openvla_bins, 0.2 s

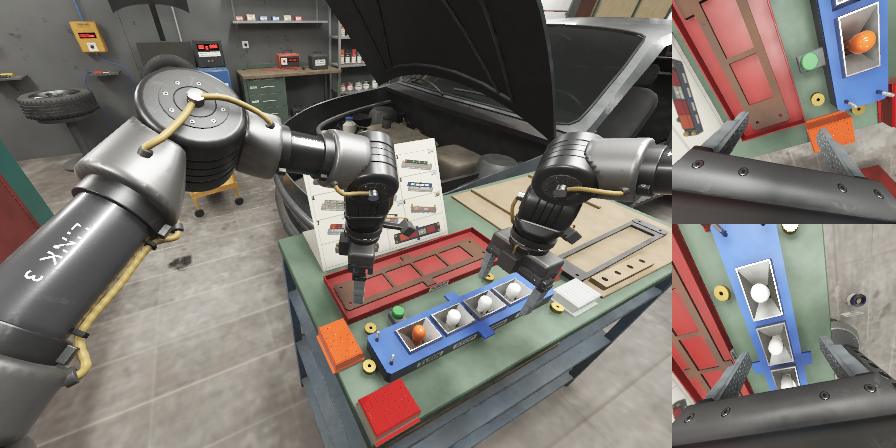R 350 136 586, 0 81 59, 41 53 -74, 94. L 52 118 611, 0 80 60, -14 59 -79, 94. Base. Camera 556, 0 -81 -59

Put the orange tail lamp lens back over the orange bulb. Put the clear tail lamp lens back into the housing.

169 122 136 128 128 128 218 113 147 101 128 197 180 218 128 128 128
